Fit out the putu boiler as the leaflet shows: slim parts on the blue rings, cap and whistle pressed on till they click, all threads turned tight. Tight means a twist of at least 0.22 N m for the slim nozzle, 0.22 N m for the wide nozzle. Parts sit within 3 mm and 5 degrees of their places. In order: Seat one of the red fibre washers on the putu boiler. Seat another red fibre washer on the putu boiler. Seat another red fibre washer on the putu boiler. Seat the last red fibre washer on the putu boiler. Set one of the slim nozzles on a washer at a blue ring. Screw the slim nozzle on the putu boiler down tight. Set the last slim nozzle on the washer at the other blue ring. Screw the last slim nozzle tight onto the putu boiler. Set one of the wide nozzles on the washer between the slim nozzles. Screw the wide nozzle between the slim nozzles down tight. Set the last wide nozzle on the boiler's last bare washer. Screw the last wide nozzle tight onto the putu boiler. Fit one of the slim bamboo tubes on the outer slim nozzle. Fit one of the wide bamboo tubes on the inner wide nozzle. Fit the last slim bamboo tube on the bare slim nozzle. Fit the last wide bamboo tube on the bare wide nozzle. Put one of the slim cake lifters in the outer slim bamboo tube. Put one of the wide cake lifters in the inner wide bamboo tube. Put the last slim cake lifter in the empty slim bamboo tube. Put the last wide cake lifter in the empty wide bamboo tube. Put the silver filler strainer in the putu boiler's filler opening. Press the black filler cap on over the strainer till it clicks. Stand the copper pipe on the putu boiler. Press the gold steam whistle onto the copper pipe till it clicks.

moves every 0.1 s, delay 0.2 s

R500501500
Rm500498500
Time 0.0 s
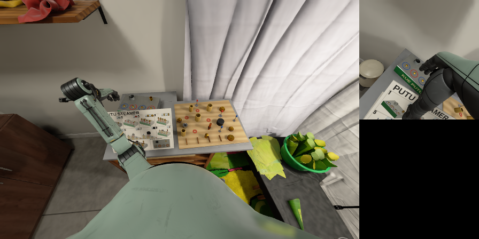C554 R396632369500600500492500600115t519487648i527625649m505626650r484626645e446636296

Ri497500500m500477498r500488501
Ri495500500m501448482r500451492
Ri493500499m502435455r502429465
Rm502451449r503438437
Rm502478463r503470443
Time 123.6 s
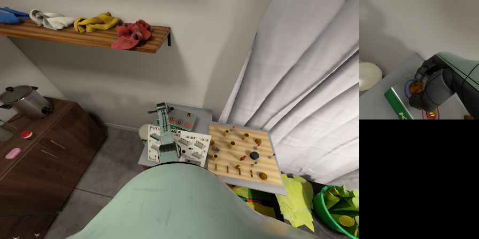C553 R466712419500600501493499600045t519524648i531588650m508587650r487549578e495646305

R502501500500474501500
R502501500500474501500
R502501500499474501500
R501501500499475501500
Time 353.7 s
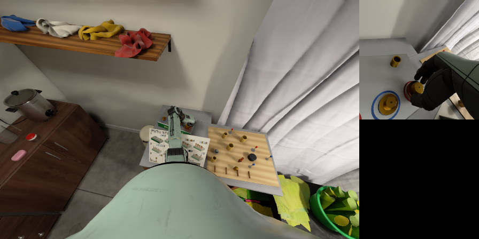C553 R519719398500600500592500539041t518526648i531585650m508588649r487549573e504652297

R502502500500468500500m500497500r500500504
R501502500500469500500
R501502500501471501500
R502502500501472501500m500499500r500500501
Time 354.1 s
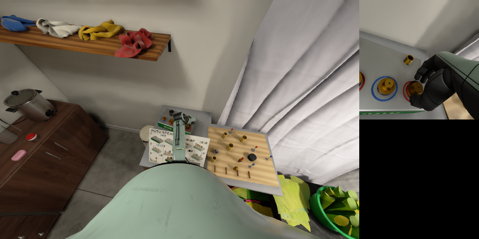C554 R519719398501600500562500578041t519526648i531586650m508587650r487548579e508658286

R502502500500472501500
R501502500500473501500
R501502500500474501500
R502502500500474500500
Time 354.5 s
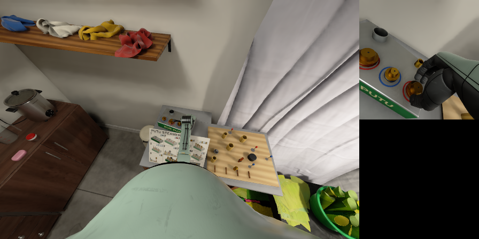C554 R519719398500600500524500597041t519526648i531586650m508586650r487548580e512659282

R502502501500473500500
R502502501499473501500
R501502501499473501500
R501502500499472501500
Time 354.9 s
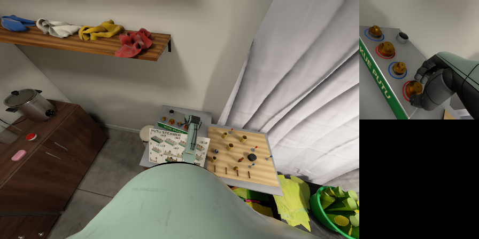C553 R520719398501600501484500599041t519526648i531586650m508586650r487548580e516658285

R502502500499471501500
R502502501499471501500
R501502501499470501500
R502502502499468501500
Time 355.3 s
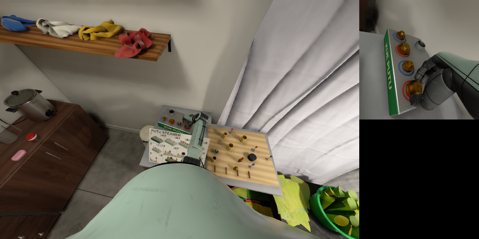C553 R519719398501600500443500582041t519526648i531586650m508586650r487548580e522652294

R502502502499469501500
R501501502499479501500
hold
hold
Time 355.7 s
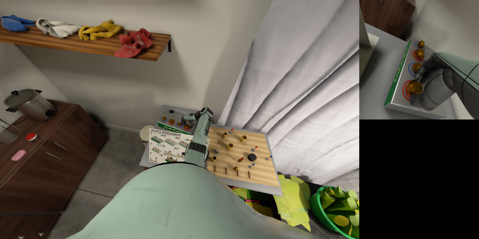C554 R519719398500600500414500552041t519526648i531586650m508586650r487548580e528642307

R502502500500500500500
hold
Ri500499500m500499500
R501503502t500504500i500495500m500496500
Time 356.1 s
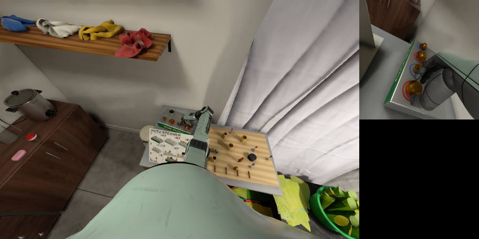C553 R520719398500600500414500550041t519526648i531586650m508586650r487548580e528641308

R501503502500501500500m500495500
R501503501500502500500t500504500i500495500m500495500
R501503501500502500500t500504500i500495500m499500500
R502503501499502500500i500495500
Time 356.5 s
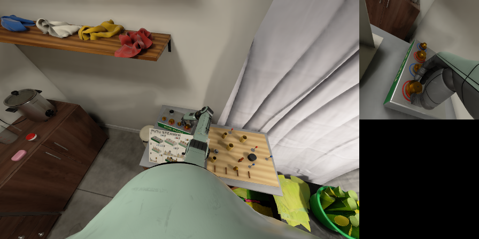C554 R519719398500600500415500552033t519530648i531581650m508584650r487548580e528642307

R502502501499502500500t500499500i500495500m500501500
R502502501500505500500i500494500
R502503501500508500500t501504499i499497499m501497499
R502503501500516500500t501511498i499495498m500494498r500500497
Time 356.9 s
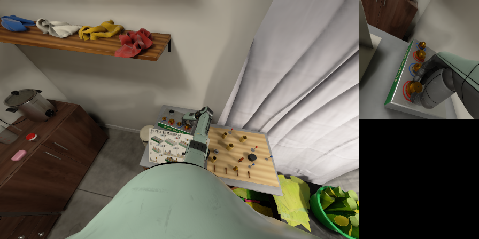C554 R519719398500600500417500556032t519530649i531578651m508584650r487548580e527644306

R502503501500525500500t501516496i498493497m500492497r500500496
R502502501500529500500t501515497
R501502501500530500500i499491498r500500496
R501502501501530500500
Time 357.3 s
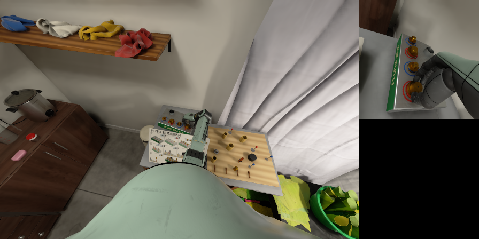C554 R519719398499600499441500581029t519533648i531578650m508583650r487548576e523652296

R501502501501529499500r500500497
R501502501500527499500m499492498r500501497
R501503501500526500500
R501503501500526500500t503514497i498492497r500501497
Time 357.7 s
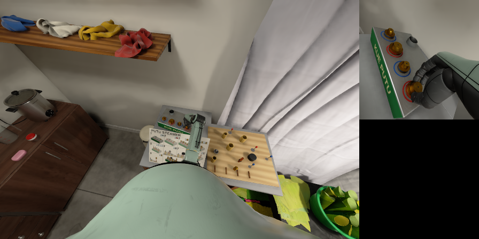C553 R519719398500600500482500598028t519533648i532577650m508583650r487549573e517657286

R501503501500526500500
R501503501500526500500r500501497
R500503501499526500500
R500503501499527500500
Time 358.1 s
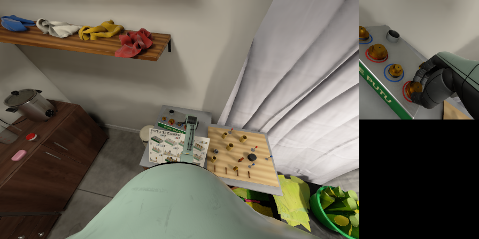C553 R519719398500600501517499598028t519532648i531577650m507582650r487550570e513659283

R500503501499527500500r500501499
R500503501499528500500
R500503501499530500500
R500503502499531500500
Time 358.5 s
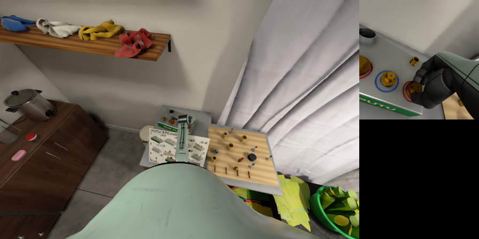C553 R519719398500600501556500583028t519532648i531577650m507582650r487551568e509659284

R500503502499532500500
R500503502499534500500
R500503502499534500500
R500503502499531501500
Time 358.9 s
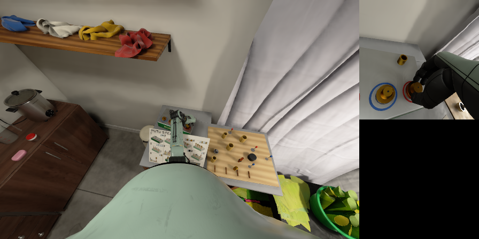C553 R519719398500600501588499547028t518532648i531577650m507582650r487551567e505655293

R500503502499528501500
R500503502499522501500
R500503502499511501500
R500503502499503501500t506515496
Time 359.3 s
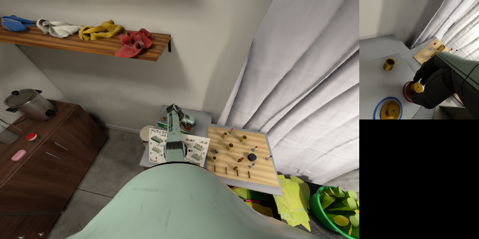C553 R520719398501600501600499500028t517532648i531577650m507582650r487551567e501642311

hold
R500503501499500501500
Rt503508499i499496499m500496499
R500503502499499501500t499501500i500499500m500499500
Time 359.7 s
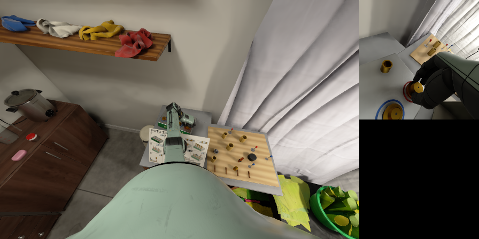C553 R520719398501600501600499497028t517532648i531577650m507582650r487551567e501641312

R500503502499498501500t499499500i500501500m500501500
R500503502500497501500
R501503501500495501500t500499500i500501500m500501500
R501502500499491501500t500499500i500502500m500501500
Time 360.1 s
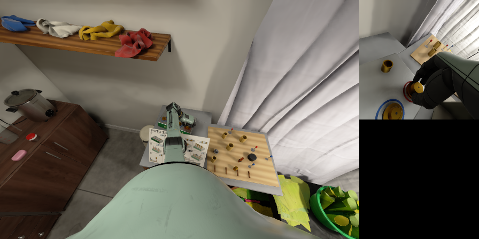C553 R519719398501600500600499498030t516531648i531578650m507584650r487551567e501641312

R501502499500484501500t500495500i500505500m500505500
R501502499500475501500t502494500i500509500m501505500r500498505
R501502499500469500500t503496500i500507500m501503500r500497508
R501502500500467500500m501499500r500498509
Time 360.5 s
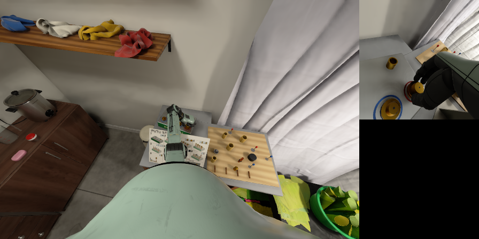C554 R519719398500600500597500524039t516527648i531582650m507588650r487551568e503648302

R501502500500467500500r500499507
R501502500500468500500i500499500m500497500
R501502499501469501500r500500503
R502502499501470501500
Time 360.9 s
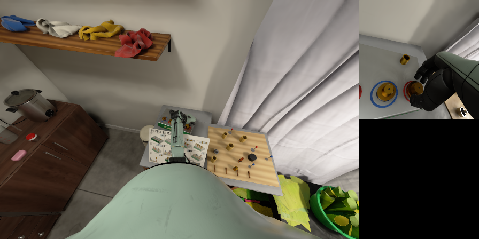C554 R519719398501600500577500563042t519526648i531587650m508587650r487548578e505655292

R502502500500472501500
R501502501500473501500
R501502501500473501500
R502502500500474500500
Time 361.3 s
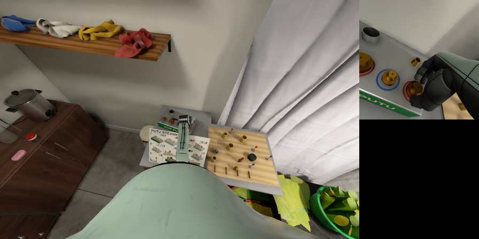C553 R519719398500600500542500591041t519526648i531586650m508586650r487549580e509659284

R502502500500475500500
R502502500500474501500
R502502501500473501500
R501502501499474501500
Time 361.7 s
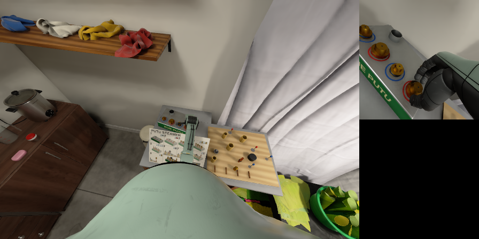C553 R519719398501600501498499600041t519526648i531586650m508586650r487549580e514659284

R501502500499473501500
R502502501499472501500
R502502501499471501500
R502502501499470501500
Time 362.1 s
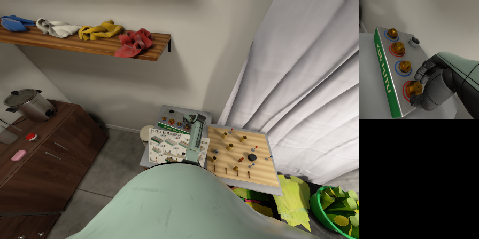C554 R519719398501600500457500590041t519526648i531586650m508586650r487549580e520655290

R502502501499469501500
R502502501499468501500
R501502501499474501500
R501502501499488500500
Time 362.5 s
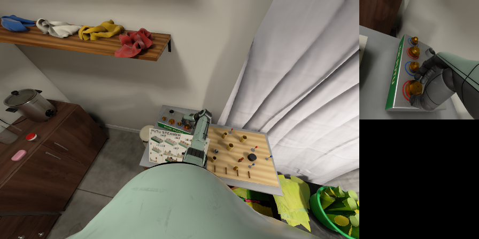C554 R519719398500600501420500560041t519526648i531586650m508586650r487549580e527645304

R502502501499497500500
hold
hold
R501503502500501500500t501502500i500497500m500496500
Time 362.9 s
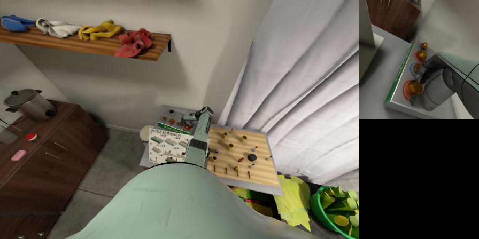C553 R520719398500600500414500550041t519526648i531586650m508586650r487549580e528641309

Rt501504500i500495500m500495500
R501503501500502500500m500495500
R502502501t500504500i500495500m500499499
R502502501500502500500t500503500i500495500m500500499
